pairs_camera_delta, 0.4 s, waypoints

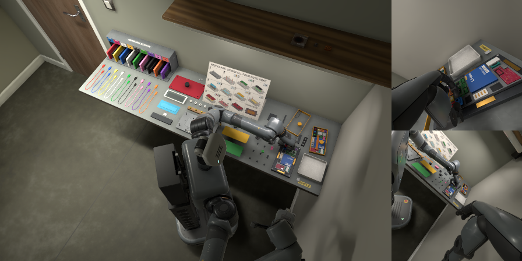R 325 380 1046, 9 67 74, 51 -66 54, 96, tips 17 -13 122, 29 106 123, 6 107 125, -18 107 121. L 534 100 1574, 8 47 88, -95 -24 21, 3, tips 17 -32 108, 25 -57 109, 6 -44 66, -13 -42 58. Base. Camera 2304, -8 -47 -88

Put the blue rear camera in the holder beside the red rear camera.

R: position x=+0 y=+0 z=+0 thumb thumb_x=+0 thumb_y=+0 thumb_z=+0 index index_x=+0 index_y=+0 index_z=+0 ring ring_x=+0 ring_y=+0 ring_z=+0 | L: position x=+0 y=+2 z=+6 rotation rx=-0.5 ry=+0.0 rz=+0.3 grip=-3 thumb thumb_x=+1 thumb_y=-5 thumb_z=-2 index index_x=+0 index_y=+3 index_z=-2 middle middle_x=+0 middle_y=+0 middle_z=+0 ring ring_x=+0 ring_y=+0 ring_z=+0 | base forward=+0 left=+0 turn_left=+0.0
